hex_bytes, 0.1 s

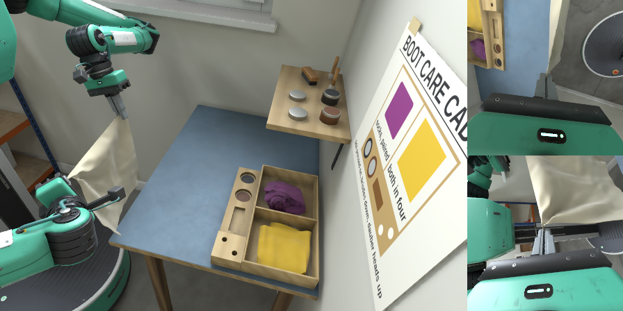R -348 481 418, -52 30 80, 37 92 -10, 2. L -294 468 680, 30 94 -17, -92 33 22, 2. Base. Camera 731, 5 66 75, 100 -7 0

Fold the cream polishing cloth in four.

800800800800800800FFF800800800800800800FF9800800800
